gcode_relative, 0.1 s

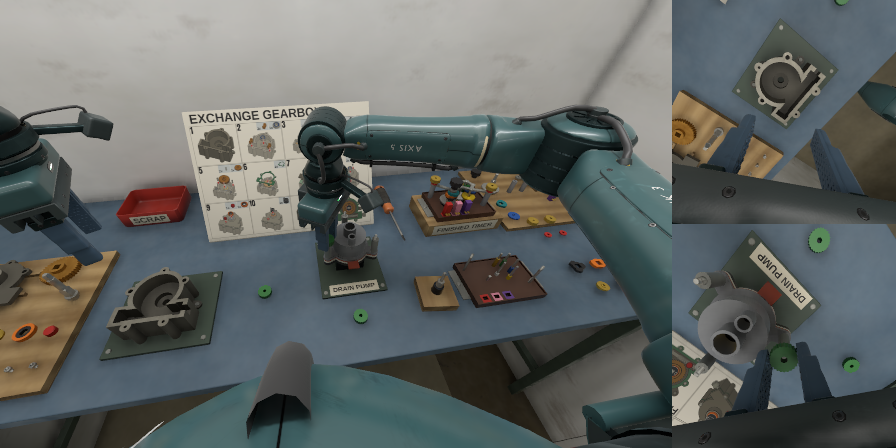R 449 -46 979, -1 0 -100, -85 53 1, 26. L 399 288 1087, 1 -1 -100, -91 -42 -1, 58. Base. Head -9 45. Camera 110 -12 1354, 70 -11 -70, -15 -99 0

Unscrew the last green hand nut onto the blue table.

T1 G91 G1 X-0.1 Y0.1 Z0.0 A-0.4 B-0.4 C-12.2 S41.2
